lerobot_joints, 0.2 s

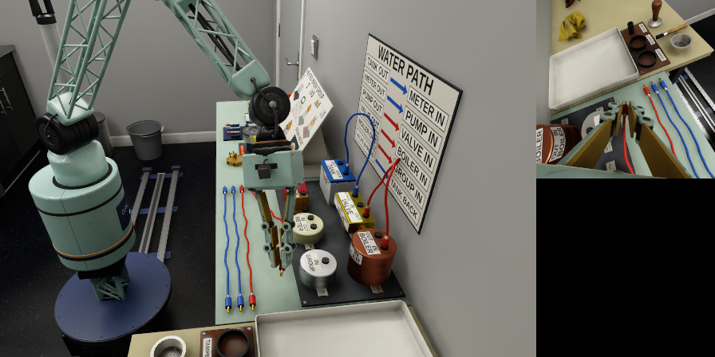R joints 34 33 105 -46 33 -56, 654 -577 92, 2 -49 -87, -87 43 -26, 13. Torso joints 31. Camera 554 -1172 701, 10 83 -55, 99 -12 0
{"j1.pos": 33.6, "j2.pos": 32.7, "j3.pos": 104.5, "j4.pos": -46.5, "j5.pos": 33.4, "j6.pos": -56.5, "grip.pos": 8, "t1.pos": 30.5}

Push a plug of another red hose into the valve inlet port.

{"j1.pos": 35.6, "j2.pos": 31.2, "j3.pos": 104.2, "j4.pos": -33.8, "j5.pos": 29.5, "j6.pos": -63.1, "grip.pos": 0, "t1.pos": 30.5}
